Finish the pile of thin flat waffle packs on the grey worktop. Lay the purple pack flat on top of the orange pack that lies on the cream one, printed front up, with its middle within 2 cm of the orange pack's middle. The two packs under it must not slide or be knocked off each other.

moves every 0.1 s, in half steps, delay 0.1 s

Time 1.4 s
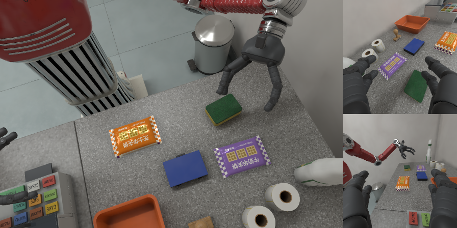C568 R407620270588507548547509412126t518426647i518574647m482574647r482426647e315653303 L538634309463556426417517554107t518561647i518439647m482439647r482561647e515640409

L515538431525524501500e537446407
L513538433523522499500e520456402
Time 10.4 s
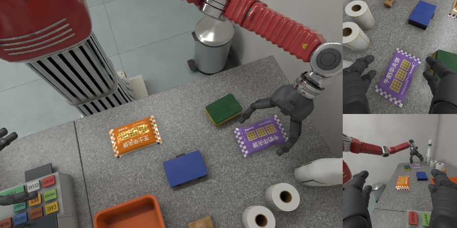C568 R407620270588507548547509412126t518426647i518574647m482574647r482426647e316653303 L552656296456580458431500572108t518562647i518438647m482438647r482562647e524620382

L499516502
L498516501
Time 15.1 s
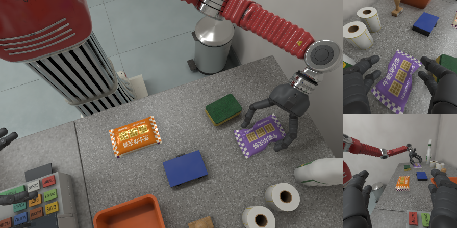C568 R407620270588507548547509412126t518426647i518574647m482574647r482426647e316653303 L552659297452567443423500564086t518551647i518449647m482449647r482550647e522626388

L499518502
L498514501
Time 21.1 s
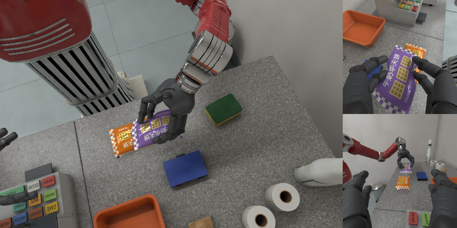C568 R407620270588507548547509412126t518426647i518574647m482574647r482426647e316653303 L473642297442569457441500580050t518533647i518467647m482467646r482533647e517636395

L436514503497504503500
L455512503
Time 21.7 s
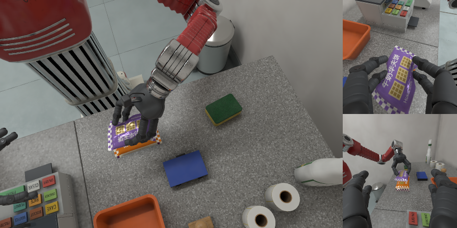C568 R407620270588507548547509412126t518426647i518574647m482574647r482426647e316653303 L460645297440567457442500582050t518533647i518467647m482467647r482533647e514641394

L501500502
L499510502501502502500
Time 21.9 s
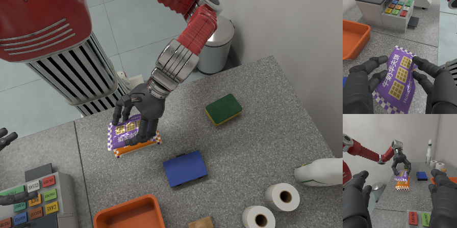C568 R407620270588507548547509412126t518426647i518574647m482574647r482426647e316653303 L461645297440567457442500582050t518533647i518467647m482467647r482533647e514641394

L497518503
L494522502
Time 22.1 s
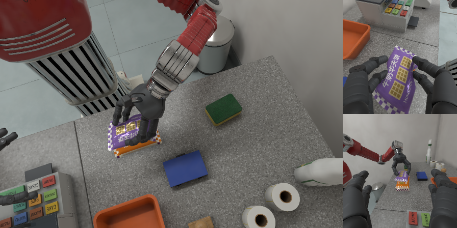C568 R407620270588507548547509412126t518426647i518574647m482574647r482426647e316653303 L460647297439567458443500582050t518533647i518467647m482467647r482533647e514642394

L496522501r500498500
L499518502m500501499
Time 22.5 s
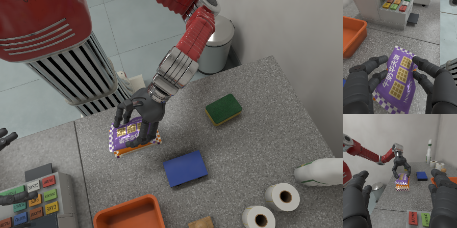C568 R407620270588507548547509412126t518426647i518574647m482574647r482426647e316653303 L460652297439567458443500582050t518533647i518467647m482467647r482533647e513643396

hold
Lr500498499
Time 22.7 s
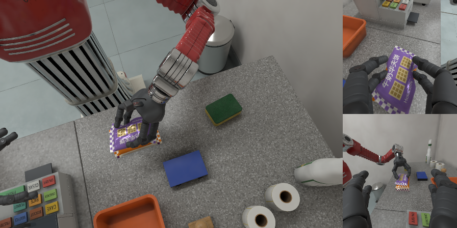C568 R407620270588507548547509412126t518426647i518574647m482574647r482426647e316653303 L460652297439567458443500582050t518533647i518467647m482467646r482533647e513643396

hold
Lt500502500i500498500m500499500r500500499
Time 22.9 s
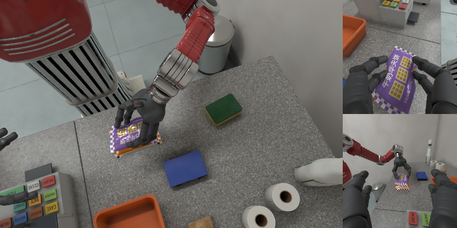C568 R407620270588507548547509412126t518426647i518574647m482574647r482426647e316653303 L460652297439567458443500582050t518533647i518467647m482467646r482533647e513643396

L498496501t500505500i500494500m500495500r500505500
Lt500508500i500491500m500491500r500509500
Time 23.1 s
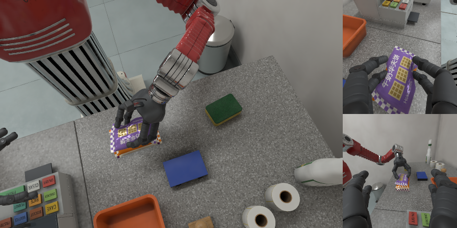C568 R407620270588507548547509412126t518426647i518574647m482574647r482426647e316653303 L460652297439567458443500582052t518534647i518467647m482466646r482534646e513643396

Lt500510500i500489500m500487500r500513500
Lt500511500i500489500m500488500r500512500
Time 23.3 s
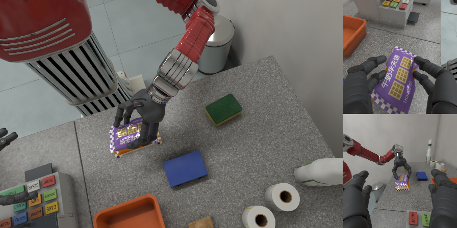C568 R407620270588507548547509412126t518426647i518574647m482574647r482426647e316653303 L460652297439567458443500582063t518539647i518461647m482461646r482539646e513643396

Lt500511500i500489500m500489500r500511500
Lt500510500i500489500m500491500r500510500
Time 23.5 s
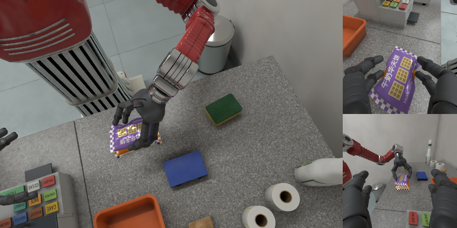C568 R407620270588507548547509412126t518426647i518574647m482574647r482426647e316653303 L460652297439567458443500582077t518547647i518454647m482453647r482547647e513643396

hold
hold
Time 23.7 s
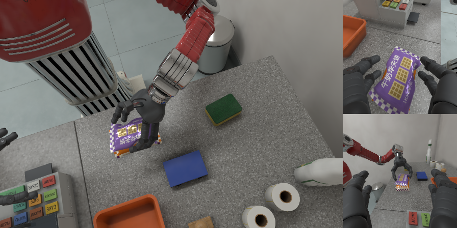C568 R407620270588507548547509412126t518426647i518574647m482574647r482426647e316653303 L460652297439567458443500582090t518553647i518448647m482447647r482553647e513643396

Lr500501500
hold
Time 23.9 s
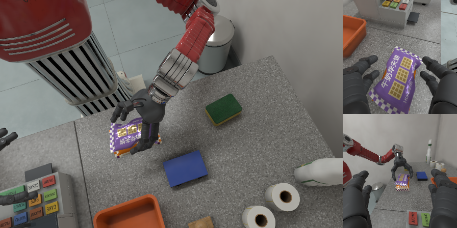C568 R407620270588507548547509412126t518426647i518574647m482574647r482426647e316653303 L460652297439567458443500582094t518555647i518445647m482446647r482555647e513643396

hold
L501494502
L504480505
L507464510
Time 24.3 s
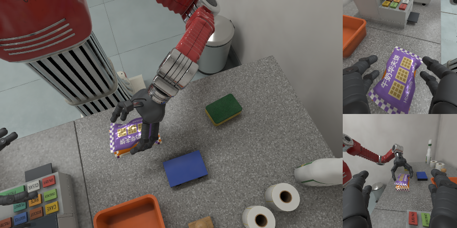C568 R407620270588507548547509412126t518426647i518574647m482574647r482426647e316653303 L460652297439567458443500582094t518555647i518445647m482446647r482555647e513643396

L510448520
L514436527
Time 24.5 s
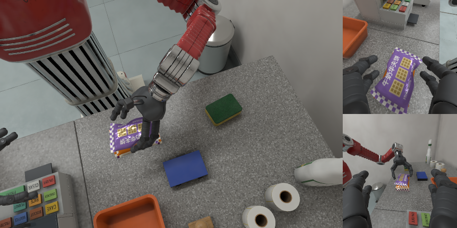C568 R407620270588507548547509412126t518426647i518574647m482574647r482426647e316653303 L461648298439567458443500582094t518555647i518445647m482446647r482555647e515640396

L517428537
L520424544
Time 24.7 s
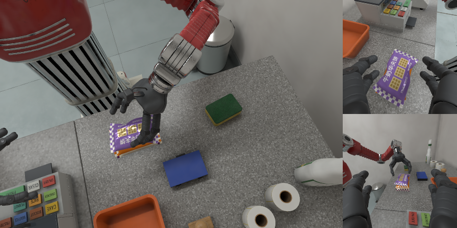C568 R407620270588507548547509412126t518426647i518574647m482574647r482426647e316653303 L463641301439567458443500582094t518555647i518445647m482446647r482555647e518637398

L518430547e521468527
L517440543
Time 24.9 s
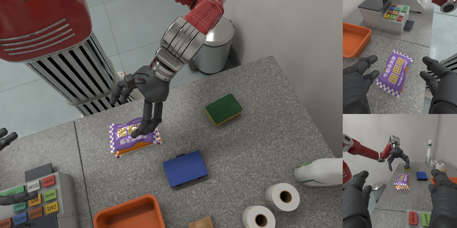C568 R407620270588507548547509412126t518426647i518574647m482574647r482426647e316653303 L465633306439567458443500582094t518555647i518445647m482446647r482555647e520633401

L514452538
L511464530
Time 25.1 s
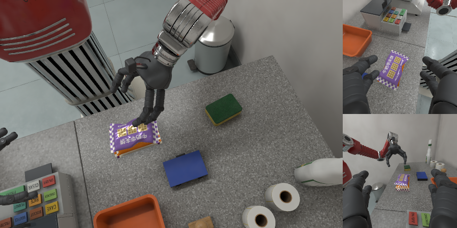C568 R407620270588507548547509412126t518426647i518574647m482574647r482426647e316653303 L467627310439567458443500582094t518555647i518445647m482446647r482555647e522630403

L505478517
hold
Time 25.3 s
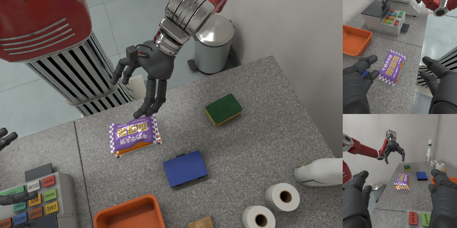C568 R407620270588507548547509412126t518426647i518574647m482574647r482426647e316653303 L467624313439567458443500582094t518555647i518445647m482446647r482555647e522628405

hold
hold
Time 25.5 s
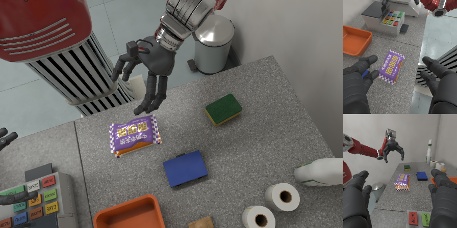C568 R407620270588507548547509412126t518426647i518574647m482574647r482426647e316653303 L468624313439567458443500582094t518555647i518445647m482446647r482555647e522628405

hold
hold
hold
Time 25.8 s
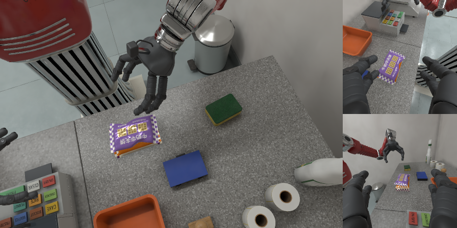C568 R407620270588507548547509412126t518426647i518574647m482574647r482426647e316653303 L468624313439567458443500582094t518555647i518445647m482446647r482555647e522628404

L498500501
hold
hold
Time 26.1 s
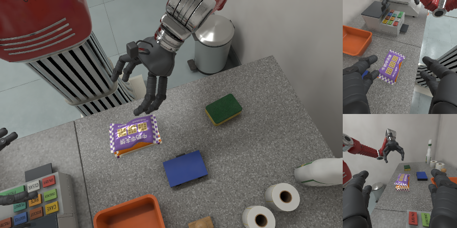C568 R407620270588507548547509412126t518426647i518574647m482574647r482426647e316653303 L467624313439567458443500582094t518555647i518445647m482446647r482555647e522628404

hold
hold
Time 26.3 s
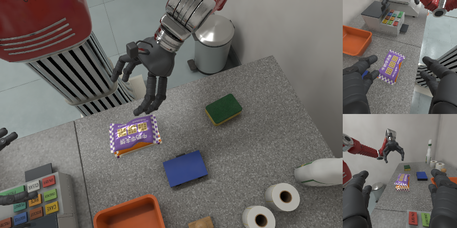C568 R407620270588507548547509412126t518426647i518574647m482574647r482426647e316653303 L467624313439567458443500582094t518555647i518445647m482446647r482555647e522628404

hold
hold
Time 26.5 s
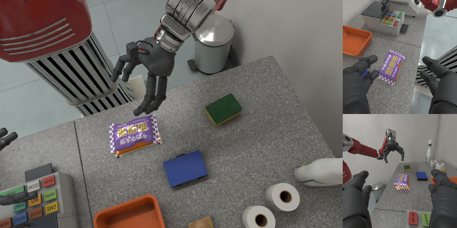C568 R407620270588507548547509412126t518426647i518574647m482574647r482426647e316653303 L467624313439567458443500582094t518555647i518445647m482446647r482555647e522628404

hold
hold
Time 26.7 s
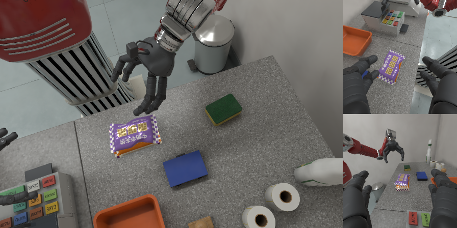C568 R407620270588507548547509412126t518426647i518574647m482574647r482426647e316653303 L467624313439567458443500582094t518555647i518445647m482446647r482555647e522628404

hold
hold
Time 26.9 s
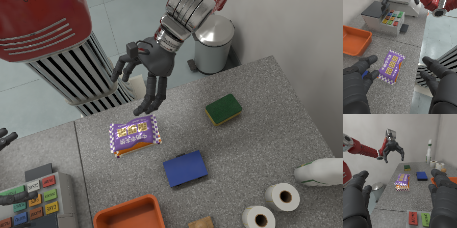C568 R407620270588507548547509412126t518426647i518574647m482574647r482426647e316653303 L467624313439567458443500582094t518555647i518445647m482446647r482555647e522628404

done
